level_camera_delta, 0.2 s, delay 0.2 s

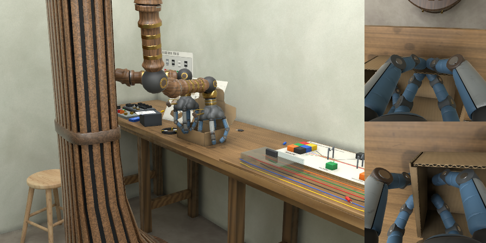R 156 572 1982, 9 99 -13, 15 11 98, 45, tips 0 -34 179, 31 0 176, 0 30 176, -35 0 178. L 21 538 2048, 4 98 -18, -98 7 16, 4, tips 0 15 177, 12 3 175, 0 -9 178, -10 1 178. Base. Camera 594, 0 23 97, 100 1 0

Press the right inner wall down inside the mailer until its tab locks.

R500471498506500504507t500496500i505500500m500505501r497500500 L500505498500501500496t500480487i476497483m500531476r532498477 B500500500
